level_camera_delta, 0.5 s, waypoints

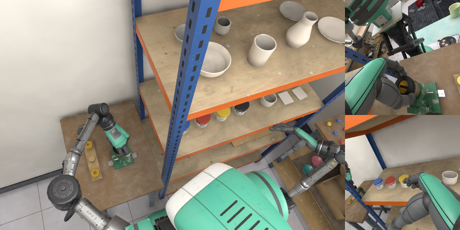R 495 921 385, -82 57 -12, -23 -12 97, 96, tips 15 -12 123, 21 106 124, 4 106 125, -13 107 122, -28 104 102. L -152 1089 404, 1 100 1, -71 0 71, 47, tips 22 -15 124, 25 -76 125, 6 -79 125, -10 -43 56, -22 -41 51. Camera 2058, 7 88 47, 100 -8 0

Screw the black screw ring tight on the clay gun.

R502501501500500500500t500500500i500500500r500500500 L505497504500501500504t500502500i500498500m500497500r500500500l501501500
